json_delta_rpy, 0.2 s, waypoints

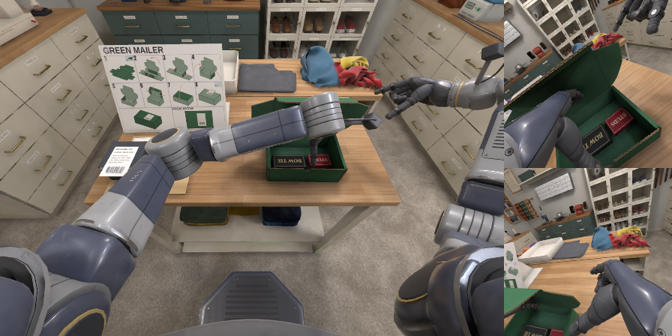R 580 -384 208, 8 78 -62, 99 -12 -3, 72, tips 15 -12 123, 15 106 124, 6 44 74, -10 41 66, -22 39 59. L 498 -181 127, 5 -13 -99, -99 13 -7, 96, tips 15 28 114, 21 -121 114, 4 -121 116, -12 -121 112, -28 -113 96. Base. Head 0 54. Camera 107 -3 542, 58 0 -81, 0 -100 0

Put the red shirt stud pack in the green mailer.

{"right": {"position": {"x": 0.7, "y": 0.1, "z": -0.1}, "rotation": {"roll": -0.4, "pitch": -0.2, "yaw": 0.1}, "grip": 0.74, "thumb": {"thumb_x": -0.2, "thumb_y": 0.7, "thumb_z": -0.1}, "index": {"index_x": -0.1, "index_y": 0.1, "index_z": 0.2}, "middle": {"middle_x": 0.0, "middle_y": 0.0, "middle_z": -0.1}, "ring": {"ring_x": 0.0, "ring_y": 0.0, "ring_z": -0.2}, "little": {"little_x": 0.5, "little_y": 0.0, "little_z": -0.2}}, "left": {"position": {"x": -5.4, "y": 100.6, "z": 7.2}, "rotation": {"roll": 3.9, "pitch": -1.5, "yaw": -15.1}, "thumb": {"thumb_x": -0.5, "thumb_y": 1.2, "thumb_z": -1.2}, "index": {"index_x": -0.1, "index_y": -0.7, "index_z": -0.6}, "middle": {"middle_x": 0.0, "middle_y": -4.1, "middle_z": -2.8}, "ring": {"ring_x": 0.0, "ring_y": -2.4, "ring_z": -1.4}, "little": {"little_x": -1.0, "little_y": -5.1, "little_z": -4.9}}, "base": {"forward": 0.0, "left": 0.2, "turn_left": 0.0}, "head": {"pan": -0.1, "tilt": -0.1}}
